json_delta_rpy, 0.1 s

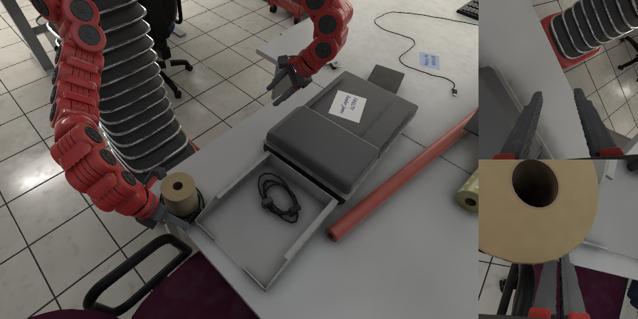R 663 -232 23, 28 39 -88, 91 19 37, 4. L 576 202 167, -47 -16 -87, -85 34 40, 44. Camera 981 -352 730, -42 43 -80, 69 72 2

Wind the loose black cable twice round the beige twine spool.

{"right": {"position": {"x": 0.1, "y": 1.3, "z": -0.1}, "grip": 0.00}}
